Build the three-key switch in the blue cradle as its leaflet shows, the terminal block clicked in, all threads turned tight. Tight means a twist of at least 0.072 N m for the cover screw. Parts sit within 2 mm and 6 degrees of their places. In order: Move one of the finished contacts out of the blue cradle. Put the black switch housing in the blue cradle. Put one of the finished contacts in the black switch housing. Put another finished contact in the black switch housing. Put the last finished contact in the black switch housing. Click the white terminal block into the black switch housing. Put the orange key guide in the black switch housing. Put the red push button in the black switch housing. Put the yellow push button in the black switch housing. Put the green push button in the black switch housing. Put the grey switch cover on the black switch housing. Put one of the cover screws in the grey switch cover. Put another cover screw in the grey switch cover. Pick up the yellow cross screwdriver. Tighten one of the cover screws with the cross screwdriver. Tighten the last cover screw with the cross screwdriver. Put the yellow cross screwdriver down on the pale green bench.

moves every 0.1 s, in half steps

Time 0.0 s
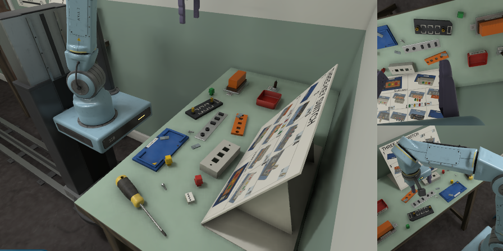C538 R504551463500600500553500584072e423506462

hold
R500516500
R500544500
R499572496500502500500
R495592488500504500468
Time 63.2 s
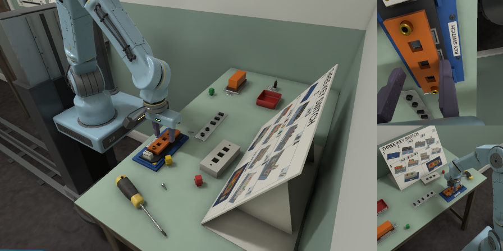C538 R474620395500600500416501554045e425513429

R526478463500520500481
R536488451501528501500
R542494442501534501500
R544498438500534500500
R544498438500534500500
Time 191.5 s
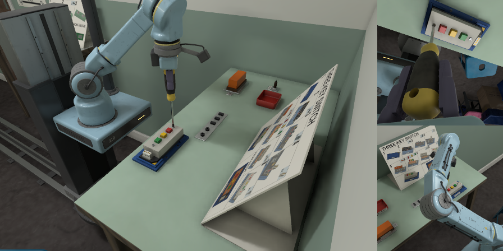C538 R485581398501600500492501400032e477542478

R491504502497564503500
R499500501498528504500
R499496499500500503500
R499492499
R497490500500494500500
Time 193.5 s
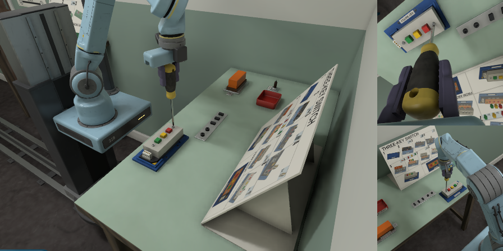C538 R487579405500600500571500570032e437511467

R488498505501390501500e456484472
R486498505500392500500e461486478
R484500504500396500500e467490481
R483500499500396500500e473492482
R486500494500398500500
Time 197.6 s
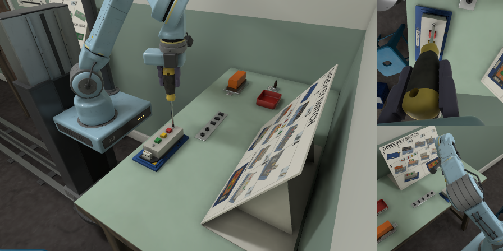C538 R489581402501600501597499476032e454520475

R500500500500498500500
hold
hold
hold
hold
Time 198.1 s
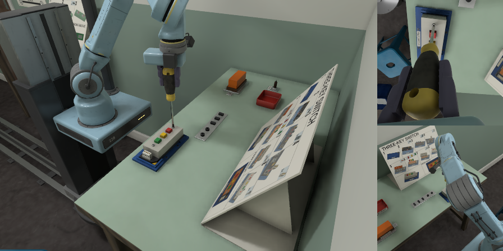C538 R489581402501600501597499477032e453520474

R501502499500512500500
R502504496500524500500
R500504494500530500500
R497504497499534499500e525520512
R497504497499534499500
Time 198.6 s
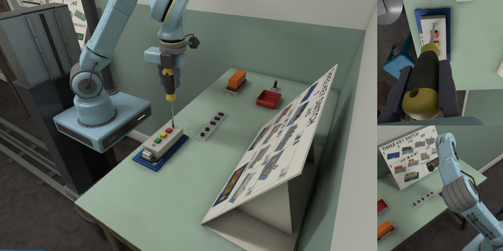C538 R488581401501600501591499458032e457523476

R497504497499530499500
R500504497500518500500
hold
hold
hold
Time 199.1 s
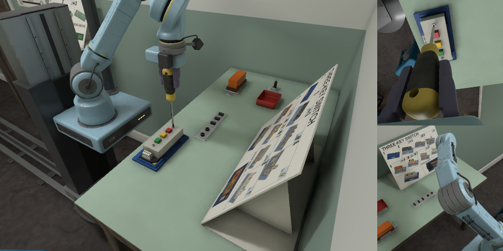C538 R488581401501600500584499446032e459524476

R501504501500488500500
R503504503500474500500
R501502501500478500500
R500498500
hold
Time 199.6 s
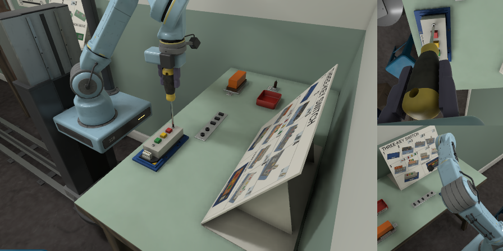C538 R488581401501600501591500458032e457523475

hold
hold
R500492500
R500484500
R500482500
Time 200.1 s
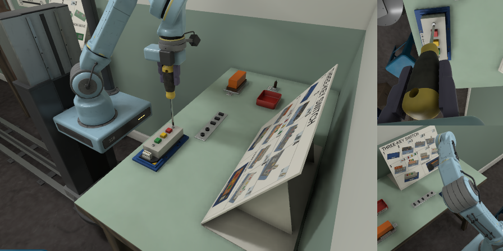C538 R488579401501600501591499458032e456522475

R500478500500502500500
R500454497500518500500
R497442494499538499500
R488482484496562493500e531522513
R480532472495580486500e558546523
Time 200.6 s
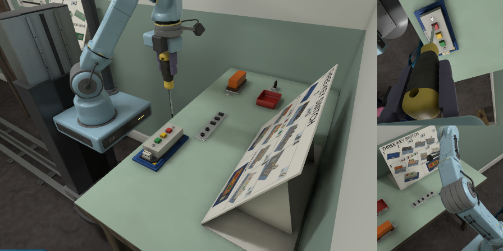C538 R487572399505600498570495429032e457523476

R472546458494588476500e562552517
R460536450493590466500e556552508
R456526451493588460500
R457520453499584457500
R455518454504584453500
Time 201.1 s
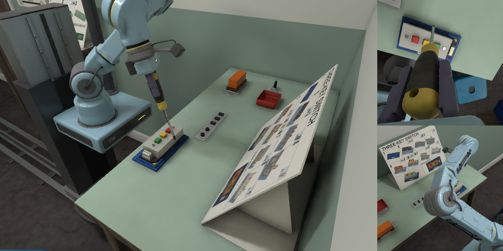C538 R476580386531593481490484402032e472536477

R457516456508578452500
R459514458508564452500
R461514457502544455500
R465512459492522461500e501496453
R468512456483506467500e490486447
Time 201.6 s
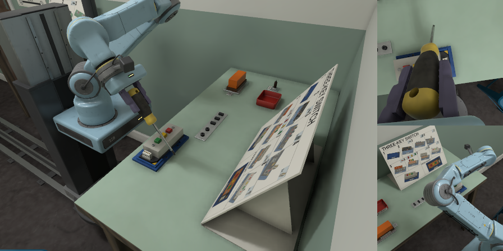C538 R466584374555575464446499416032e477540465

R469510458480500469500
R468510459480500469500
R468510459480500469500
R467514455480498469500
R467516455480498469500
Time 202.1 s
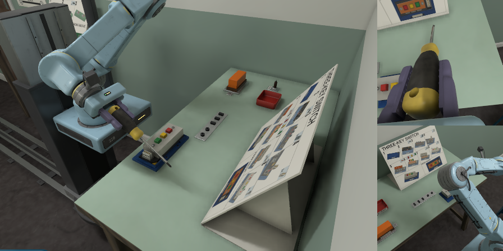C538 R457588362574548452446499416032e468532448

R465522456480500467500e446480403
R466526460482500468500e452496397
R466530460482500471500e454510390
R469538463483500472500e448518390
R470552465484498474500e444528386
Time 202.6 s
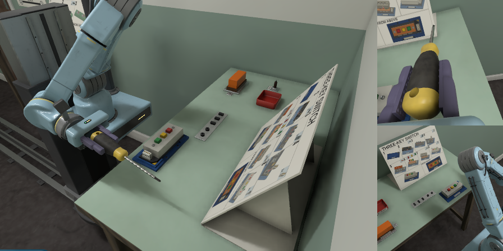C538 R449596351583517446445500416032e454532419

R474568472485500478500e446542387
R480586478488500484500e451556390
R488590490493500490500
R494582497
R500564500
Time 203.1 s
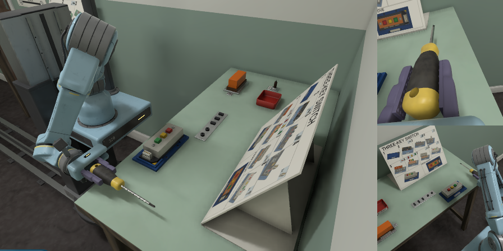C538 R445618347584504445445500416032e442546393

R503546500e480530467
R503532500
R501524499
R503516497
R501506499
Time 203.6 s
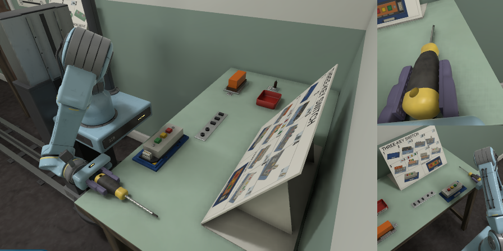C538 R445625346584504445445500416032e440552387

hold
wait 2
R500500500
R499504499500500500514
hold
hold
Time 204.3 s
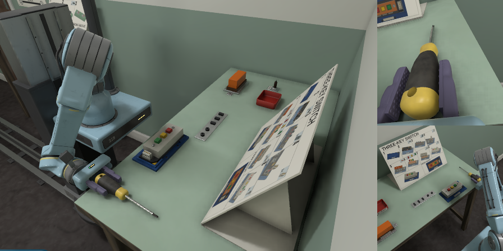C538 R445625346584505445445500416045e440552386

hold
hold
R499500499
R494500497
R483500505
R472500517
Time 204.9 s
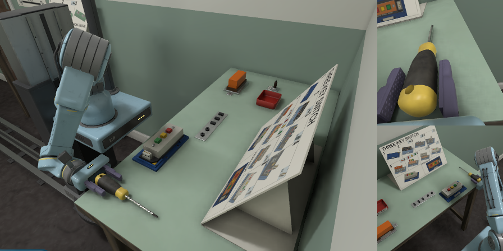C538 R444626346584505445445500416046e438552386

R469498520e447484486
R475500517e443484487
R487500512
R498500507
hold
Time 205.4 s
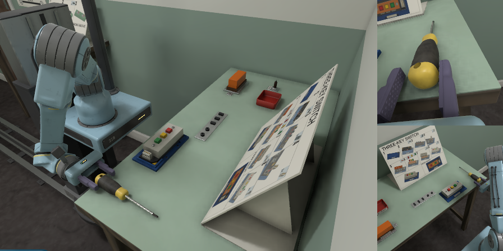C538 R439625350584504445445500416046e428549383

hold
R500500500500500500482
hold
hold
hold
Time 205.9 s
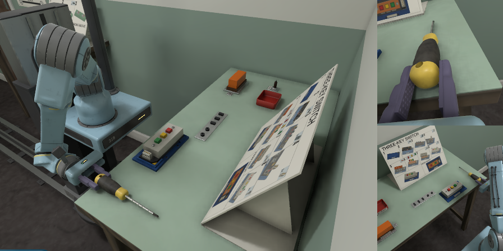C538 R439625350584504445445500416028e428549383

R504500499
R516500491
R528500483
R531500480
R526500484
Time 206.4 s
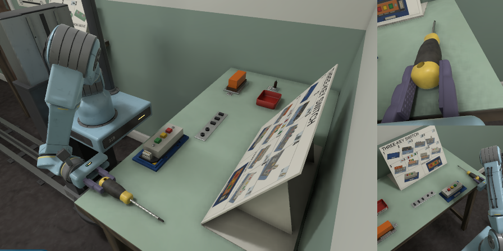C538 R444625347584504446446499416028e434550385

R513500491
R504500496
hold
hold
R500500500500500500520
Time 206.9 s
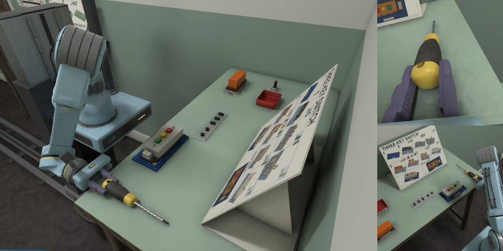C538 R445625346584504445445500416028e437550386

hold
hold
hold
hold
hold
R499500499
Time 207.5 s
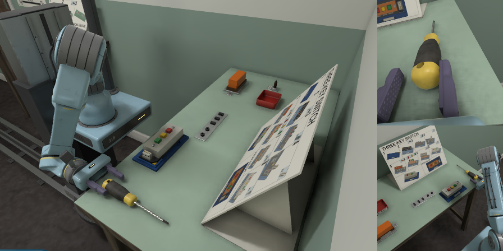C538 R445625346584504445445500416048e437550386

R497500497
R494486497
R494462500
R487440506
R478426515
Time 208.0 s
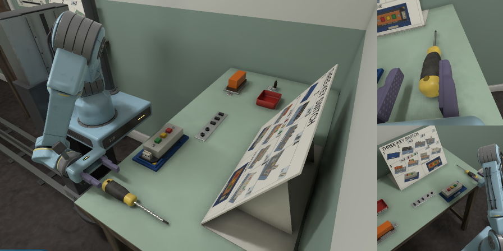C538 R443616347584505445445500416048e436544390

R474428516
R478444515
R484468509
R493484504
hold
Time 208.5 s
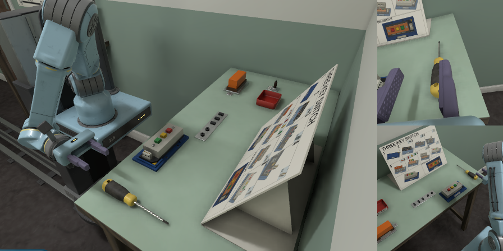C538 R439605349584505445445500416048e432533399

hold
hold
hold
hold
hold
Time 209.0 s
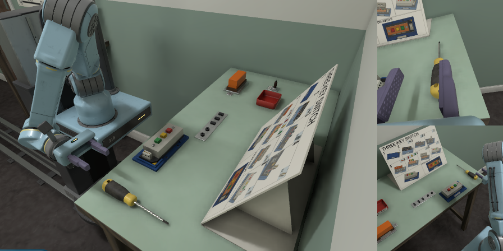C538 R439605349584504445445500416048e432533399

hold
hold
hold
hold
hold
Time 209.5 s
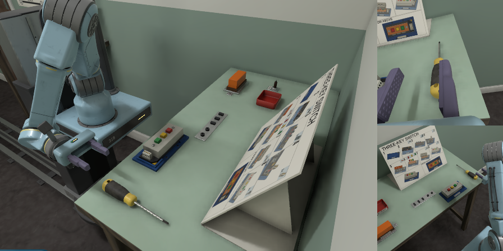C538 R439605349584504445445500416048e432533399

done
